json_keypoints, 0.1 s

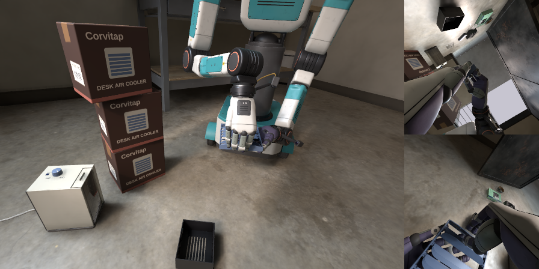R 430 -27 288, -26 1 -97, 95 15 -26, 12, tips 15 34 122, 21 61 122, 4 61 123, -12 62 119, -28 64 108. L 366 19 331, 47 -21 85, -61 62 49, 27, tips 55 -104 74, 27 -142 90, 4 -151 96, -18 -143 91, -40 -121 80. Camera 919 -44 575, -85 -19 -49, -24 97 5
{"right": {"points": [461.2, -28.7, 403.4, 414.6, -29.7, 291.7, 445.0, -24.7, 283.5], "thumb": [14.6, 34.1, 121.9], "index": [20.8, 61.0, 122.5], "middle": [4.1, 61.0, 122.6], "ring": [-12.4, 61.9, 119.3], "little": [-27.9, 63.8, 107.7]}, "left": {"points": [308.6, 44.1, 228.6, 351.0, 33.3, 342.8, 380.1, 4.2, 319.5], "thumb": [55.4, -104.1, 73.9], "index": [26.9, -142.1, 89.9], "middle": [4.0, -150.6, 96.1], "ring": [-17.5, -142.6, 91.4], "little": [-39.9, -121.4, 79.7]}}

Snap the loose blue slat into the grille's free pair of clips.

{"right": {"points": [460.8, -28.6, 402.8, 415.1, -29.4, 290.8, 443.7, -24.8, 283.1], "thumb": [15.6, 36.1, 121.9], "index": [20.8, 59.0, 122.5], "middle": [4.1, 60.6, 123.3], "ring": [-12.4, 60.9, 119.3], "little": [-27.8, 63.6, 107.7]}, "left": {"points": [309.3, 43.6, 229.6, 351.3, 33.3, 344.0, 380.5, 4.0, 320.8], "thumb": [55.8, -104.4, 74.1], "index": [26.9, -141.1, 90.9], "middle": [4.0, -150.2, 96.7], "ring": [-17.5, -142.6, 91.8], "little": [-39.9, -119.4, 81.7]}}
